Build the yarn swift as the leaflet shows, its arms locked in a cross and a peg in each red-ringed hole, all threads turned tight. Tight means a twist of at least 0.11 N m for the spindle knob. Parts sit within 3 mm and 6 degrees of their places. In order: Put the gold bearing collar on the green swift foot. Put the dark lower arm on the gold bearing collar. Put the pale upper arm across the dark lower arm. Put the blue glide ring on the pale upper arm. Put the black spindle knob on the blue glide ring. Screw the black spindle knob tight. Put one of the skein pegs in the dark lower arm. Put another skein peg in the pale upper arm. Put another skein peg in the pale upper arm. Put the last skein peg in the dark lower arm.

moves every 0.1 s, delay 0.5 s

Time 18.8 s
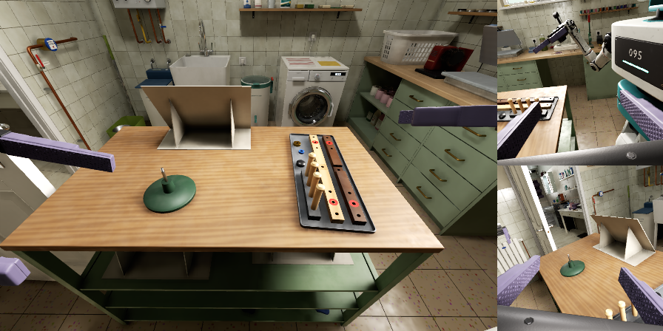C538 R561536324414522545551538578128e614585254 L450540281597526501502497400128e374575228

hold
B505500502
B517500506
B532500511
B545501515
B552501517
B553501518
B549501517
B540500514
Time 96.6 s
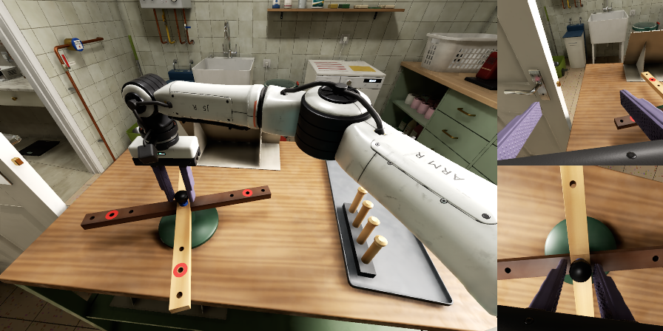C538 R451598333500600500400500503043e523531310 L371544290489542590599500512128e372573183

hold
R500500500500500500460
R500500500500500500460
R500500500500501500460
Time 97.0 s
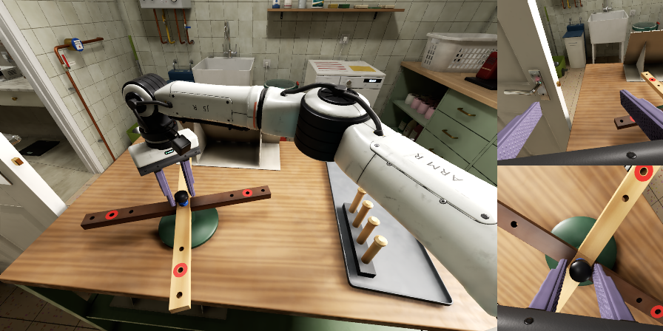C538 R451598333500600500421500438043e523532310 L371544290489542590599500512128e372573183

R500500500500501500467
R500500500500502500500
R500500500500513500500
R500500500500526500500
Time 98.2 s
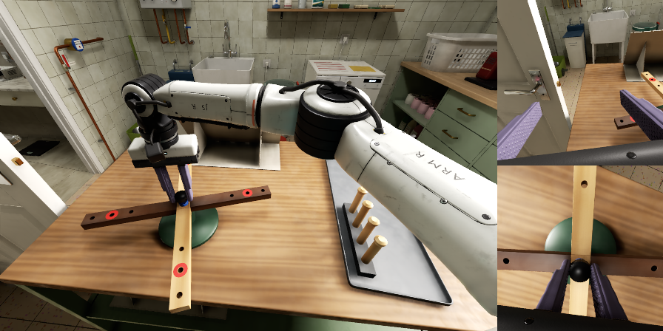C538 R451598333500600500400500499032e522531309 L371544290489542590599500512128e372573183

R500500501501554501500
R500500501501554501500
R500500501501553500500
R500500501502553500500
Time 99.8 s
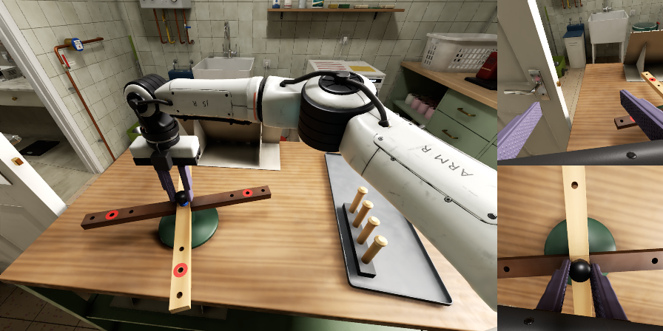C538 R451598334499600500599501490032e523528309 L371544290489542590599500512128e372573182

R500500500500544500500
R500500500500533500500
R500500500500518500500
R500500500501506500500
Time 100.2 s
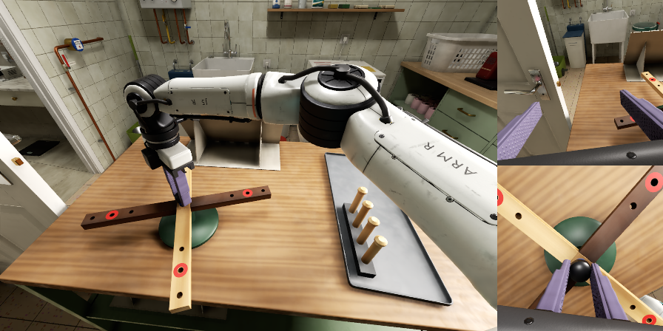C538 R451599334500600500561500421032e522526309 L371544290489542590599500512128e372574182

hold
R500500500500500500500
hold
hold
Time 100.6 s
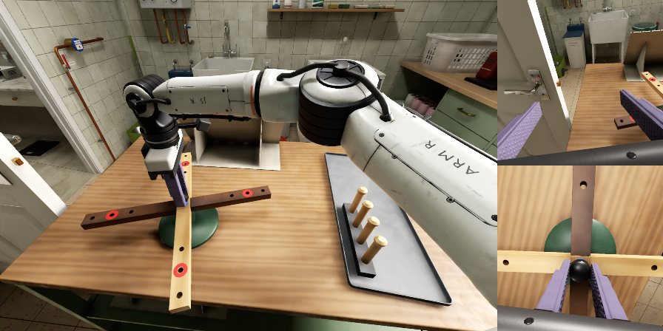C538 R451599334500600500507500400032e522524308 L371544290489542590599500512128e372574183

hold
hold
R500500500500500500511
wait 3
R500500500500493500500
R500500500500480500500
R500500500500467500500
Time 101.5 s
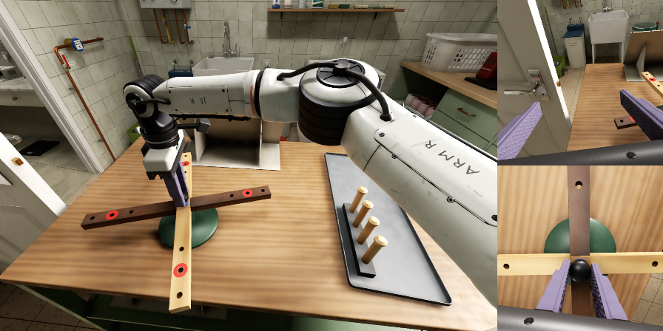C538 R451599334500600500504500400032e522524308 L371544290489542590599500512128e372574182

R500500500500456500500
R500501500500449499500
R500501501500447499500
R500500500500447500500
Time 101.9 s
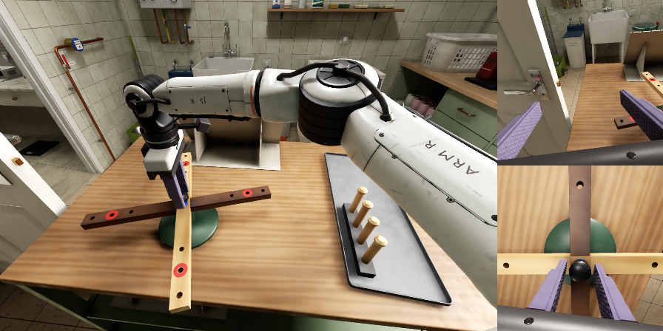C538 R451599334500600500509500400043e522524308 L371544290489542590599500512128e372574183

R500500500500447500500
R500500500500446500500
R499500500500446500500
R500500500500447500500
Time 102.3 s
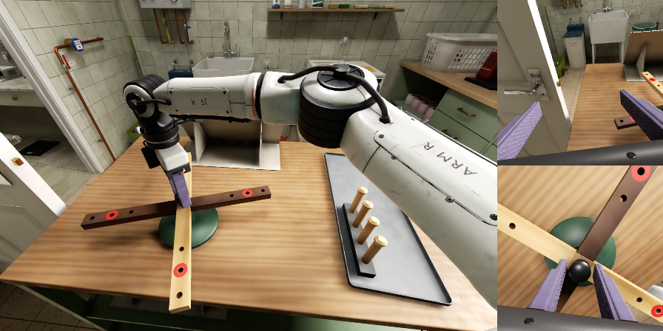C538 R451599334500600500566500425043e522526308 L371544290489542590599500512128e372574182

R500500500500447499500
R500500500500447499500
R499500500499447500500
R500500500499447500500
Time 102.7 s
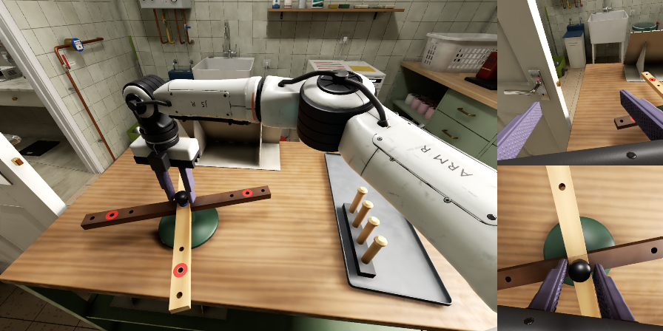C538 R451599334500600500600500496043e522527309 L371544290489542590599500512128e372574183

R500500500500447500500
R500500500500447500500
R500500500500447499500
R500500500500447499500
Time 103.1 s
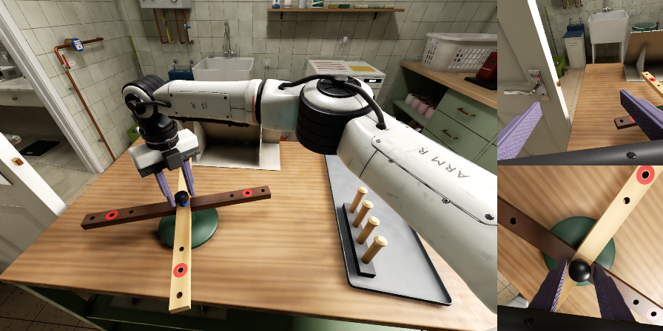C538 R451599334500600500578500562043e522529309 L371544290489542590599500512128e372574182

R500500499500446500500
R500500500500446500500
R500500500500447499500
R500500500499447499500
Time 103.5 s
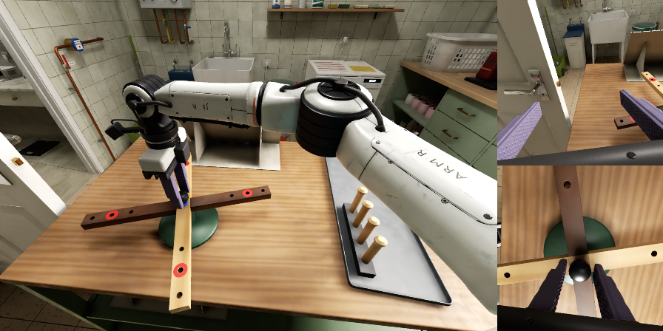C538 R451599334500600500499500600043e523530309 L371544290489542590599500512128e372574183

R500500500499447499500
R501500500500447500500
R500500500500447500500
R500500500500452499500
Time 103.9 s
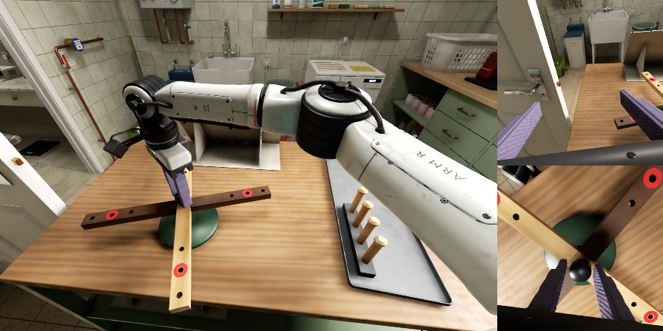C538 R451599334500600500426499567043e523531310 L371544290489542590599500512128e372574182

R500500499500461499500
R500500500500474500500
R500500501500488500500
hold
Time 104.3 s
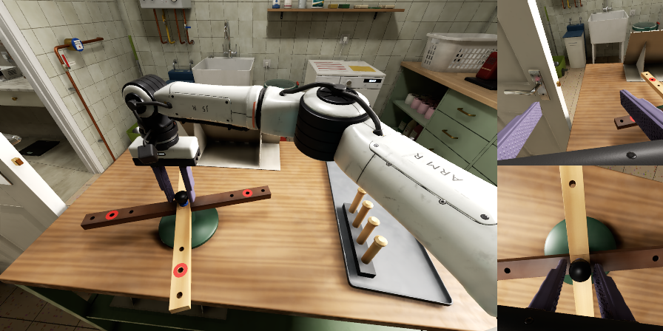C538 R451599333500600500400500493043e523532310 L371544290489542590599500512128e372574182

hold
R500500500500501500460
R500500500500501500460
R500500500500500500460
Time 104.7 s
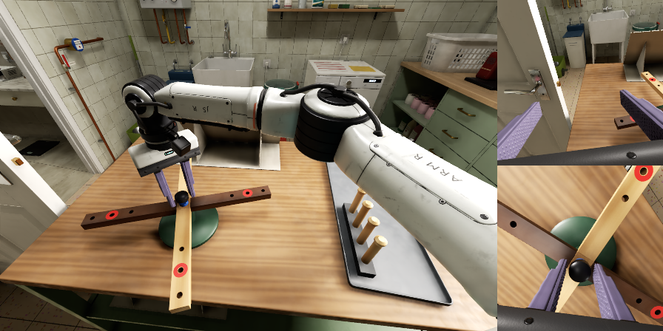C538 R451599333500600500421500439043e523532310 L371544290489542590599500512128e372574183

hold
hold
R500500500500500500463
hold
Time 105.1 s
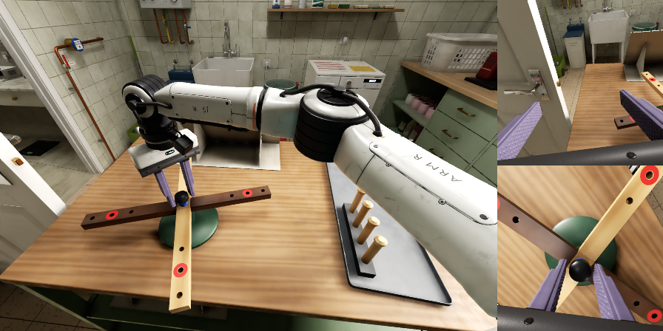C538 R451599334500600500423500437043e522532310 L371544290489542590599500512128e372574182

hold
R500500500500507500500
R500500500500520500500
R500500500500534500500
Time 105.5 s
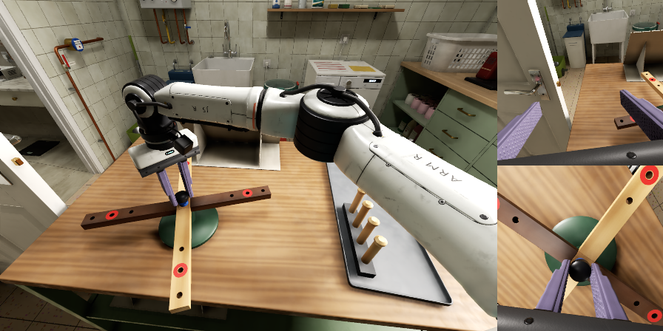C538 R451599334500600500423500437033e522532310 L371544290489542590599500512128e372574182

R500500500500545501500
R500500500500551501500e502494500
R500500500500553500500
R500500500501553501500
R500500500501553501500
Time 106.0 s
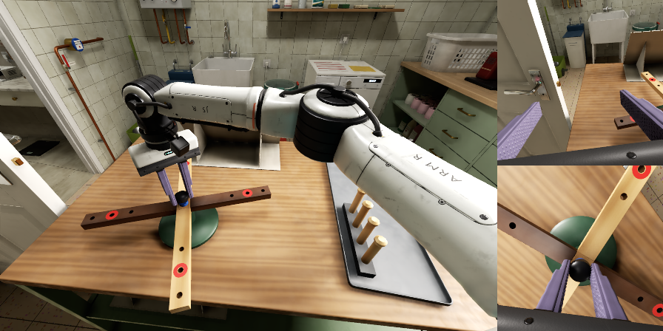C538 R451599334500600500415500448032e522532310 L371544290489542590599500512128e372574182

R500500500500553501500
R500500500501553501500
R500500500501553501500
R500500500501553501500
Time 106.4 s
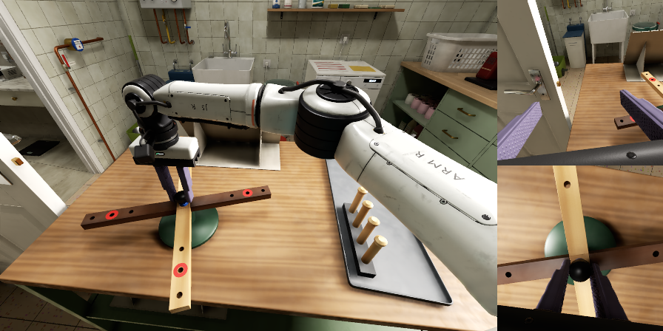C538 R451599334501600500402501519032e522531309 L371544290489542590599500512128e372574183

R500500501501554501500
R500500501502554500500
R500500501502553500500
R500500501502553500500
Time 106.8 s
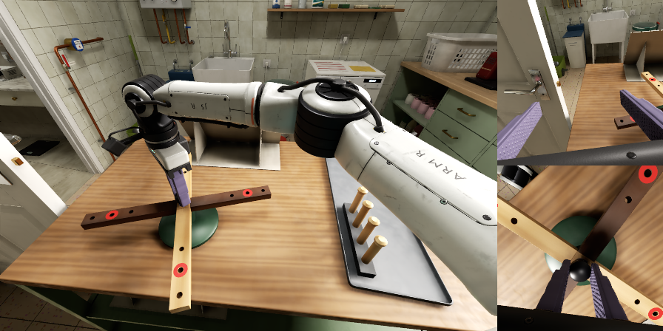C538 R451599333501600499446501584032e522530309 L371544290489542590599500512128e372573182

R500500501502553500500
R500500501502553499500
R501500501501553499500
R501500501501554499500
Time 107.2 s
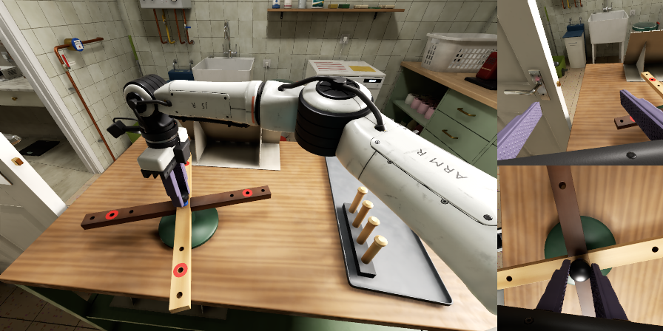C538 R451599333500600499525501597032e522529309 L371544290489542590599500512128e372573183

R501500501501554499500
R501500501501553499500
R501500501501553499500
R501500501500554499500
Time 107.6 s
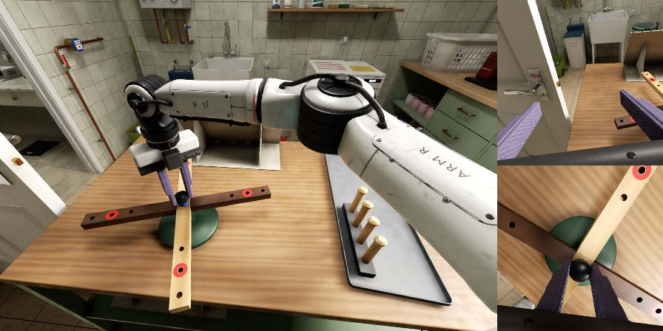C538 R451599334499600499587501549032e522528309 L371544290489542590599500512128e372573183

R501500500500554499500
R501500500500553499500
R501500500500548500500
R501500500500539500500
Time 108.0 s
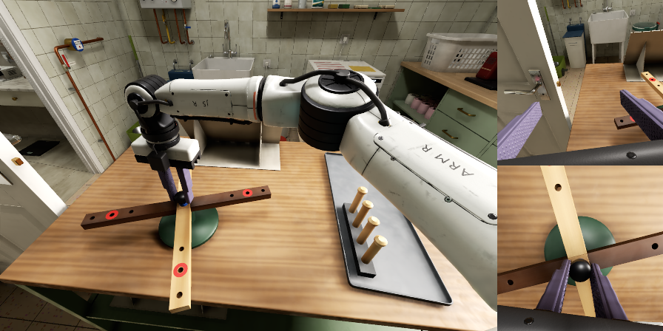C538 R451599334499600500596501470032e523527309 L371544290489542590599500512128e372573183

R501500500500526499500
R501500500500512499500
hold
R501500500500500500500
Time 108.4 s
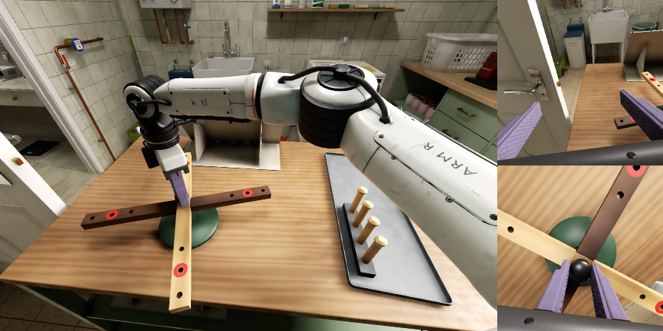C538 R451599334500600500544500410032e522525309 L371544290489542590599500512128e372573183

hold
hold
R501500500500499500511
hold
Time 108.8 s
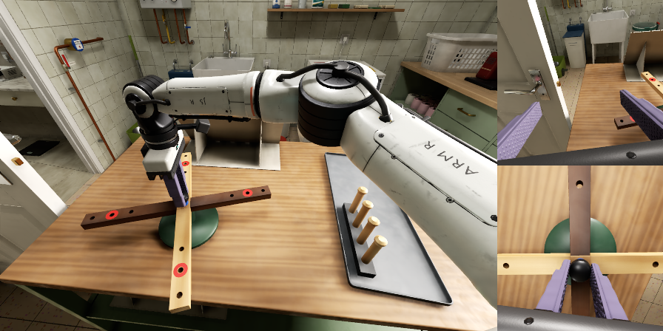C538 R451599334500600500504500400032e522525308 L371544290489542590599500512128e372573183

hold
R500500500500500500500
R499500500500493500500
R499500499500480500500
R500500499500467500500
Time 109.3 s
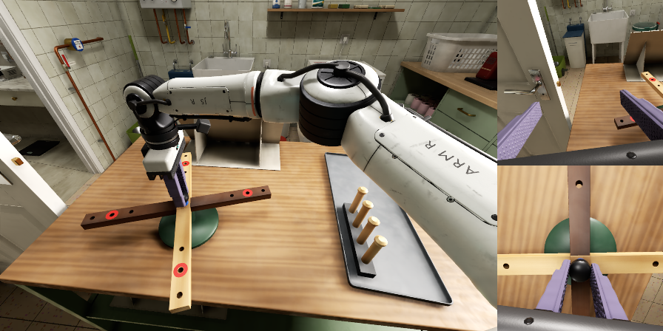C538 R451599334500600500505500400034e522525308 L371544290489542590599500512128e372573183

R500501500500455499500
R500501501500449499500
R499500500499447500500
R500500500500447500500
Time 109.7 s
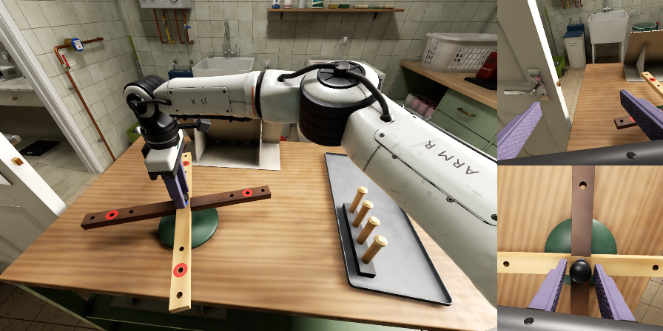C538 R451599334500600500513500401043e522525308 L371544290489542590599500512128e372573183

R500500501500447500500
R500500500500446499500
R500500500500446499500
R499500500500447500500
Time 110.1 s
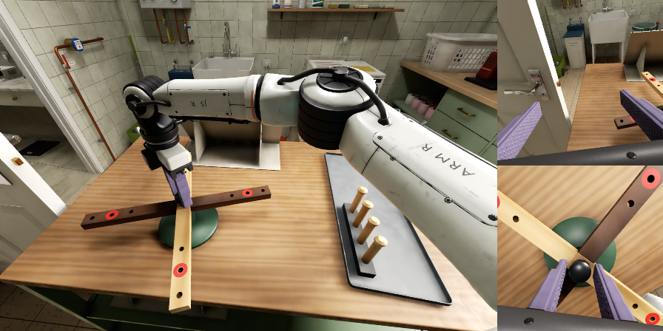C538 R451599334500600500573500432043e522526309 L371544290489542590599500512128e372573183

R499500500499447500500
R500500500500447500500
R500500500500447500500
R500500500500447500500
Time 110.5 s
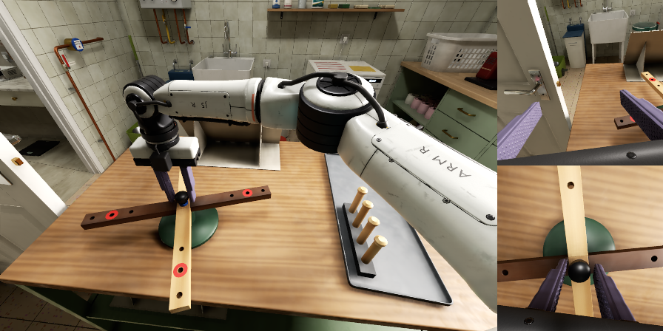C538 R451599334500600500600500507043e522528309 L371544290489542590599500512128e372573182

R500500500500447499500
R500500500500446499500
R499500499499446500500
R500500500499447500500
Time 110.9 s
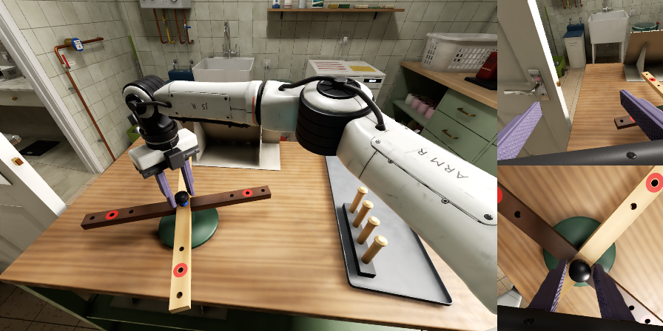C538 R451599334500600500564500577043e522529309 L371544290489542590599500512128e372573182

R501500500500447499500
R500500500500447499500
R500500499500447500500
R500500500499447500500
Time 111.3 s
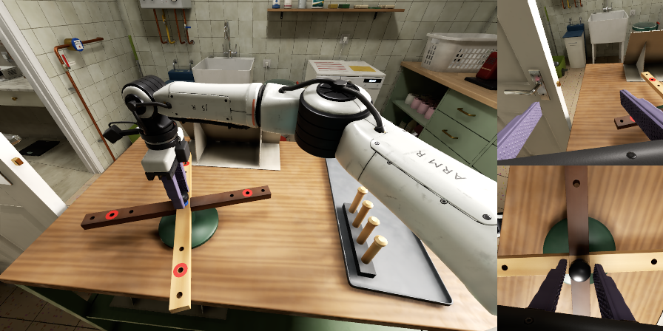C538 R451599334500600500487500599043e522530309 L371544290489542590599500512128e372573183

R501500500500447499500
R500500500500446499500
R500500500500446499500
R500500500499452500500
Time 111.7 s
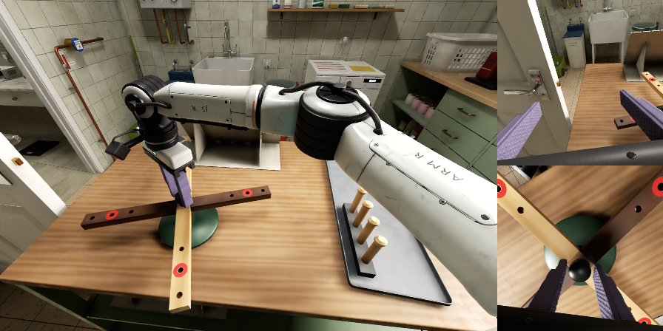C538 R451599334500600500419500559043e522531309 L371544290489542590599500512128e372573183

R500500500499461500500
R500500500500474500500
R500500500
R500500500500498500500
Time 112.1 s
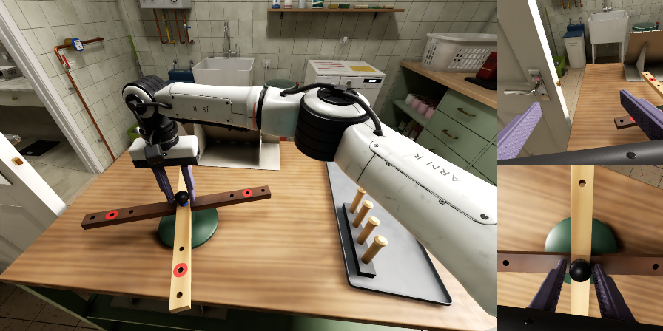C538 R451599334500600500402500482043e523532310 L371544290489542590599500512128e372573183

hold
R500500500500500500460
R500500500500500500460
R500500500500500500460
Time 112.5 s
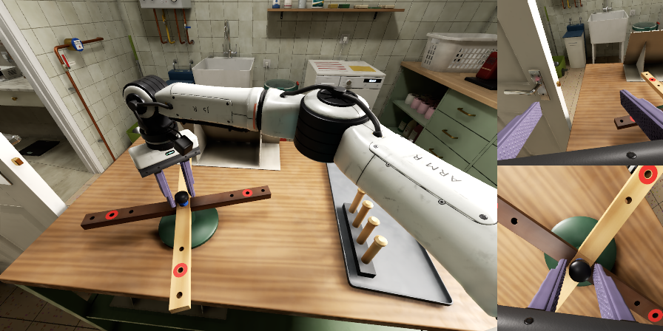C538 R451599333500600500423500436043e523533310 L371544290489542590599500512128e372573183

hold
R500500500500500500467
hold
R500500500500507500500
R500500500500520500500
R500500500501534500500
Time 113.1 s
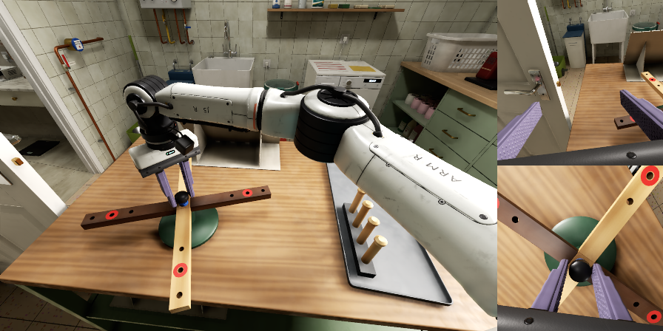C538 R451599333500600500423500436033e523533310 L371544290489542590599500512128e372573183

R500500500501545500500e501494499
R500500500500551500500
R500500500500553500500
R500500500501553500500
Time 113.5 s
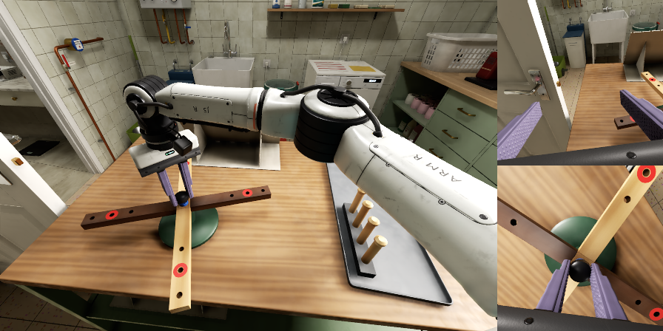C538 R451599333500600500418500443032e523533310 L371544290489542590599500512128e372573183

R500500500501553500500
R500500500501553501500
R500500500501553501500
R500500501501553501500
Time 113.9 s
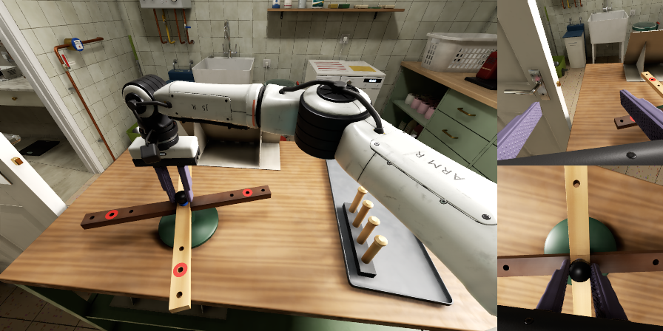C538 R451599333500600500400500508032e522531309 L371544290489542590599500512128e372573183

R500500501501553501500
R500500501501554501500
R500500501501554501500
R500500501501553500500
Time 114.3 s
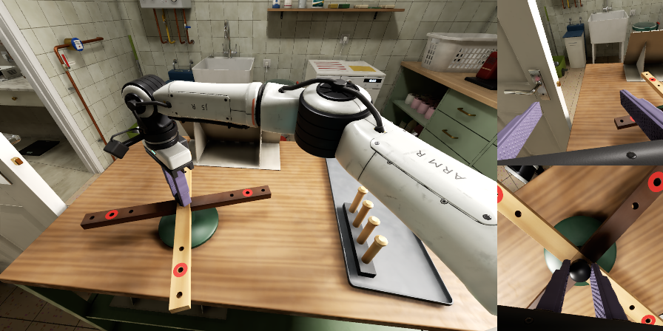C538 R451599333500600500437500578032e522530309 L371544290489542590599500512128e372573182

R500500501501553500500
R501500501501553500500
R501500501501553500500
R501500501501554500500
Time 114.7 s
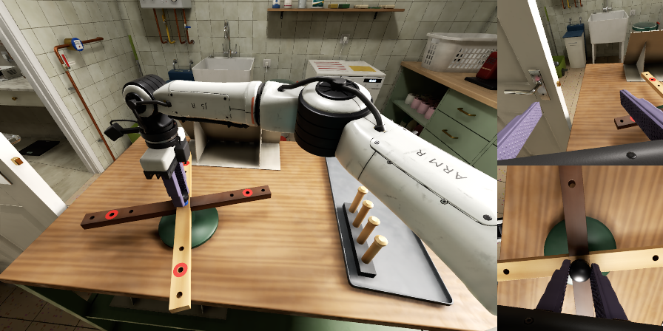C538 R451599333500600499504501600032e522530309 L371544290489542590599500512128e372573183

R501500501501554499500
R501500500501553499500
R501500500501553499500
R501500500501553499500
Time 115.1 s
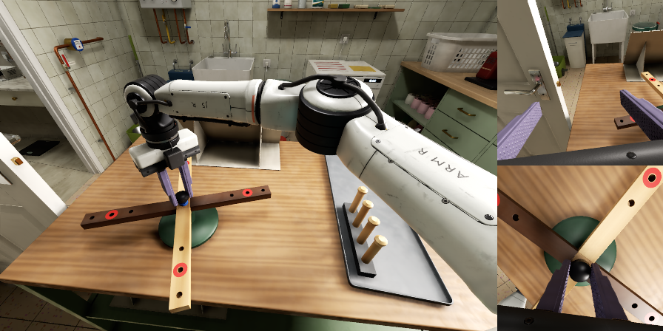C538 R451599334500600499581501558032e522529309 L371544290489542590599500512128e372573183

R501500500501553499500
R501500500500554500500
R501500500500554500500e498494499
R501500500500548500500
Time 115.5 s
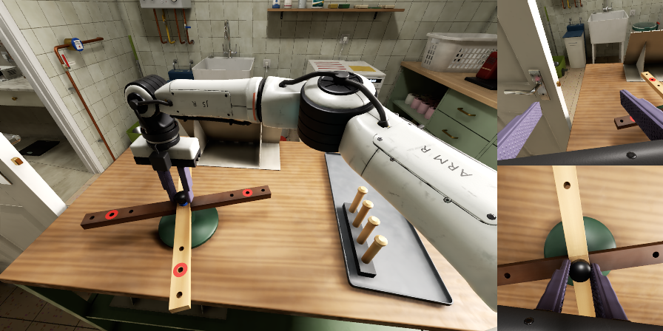C538 R451599334499600499598501481032e523528309 L371544290489542590599500512128e372573183

R501500500501539500500
R501500500500526499500
R500500500500511500500
hold
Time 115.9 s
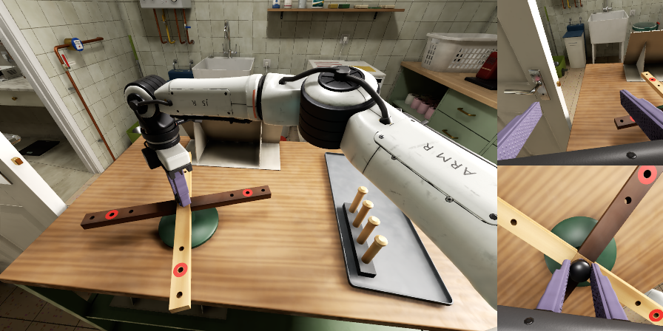C538 R451599334499600500553500415032e523526309 L371544290489542590599500512128e372573183

hold
R501500500500500499511
hold
hold
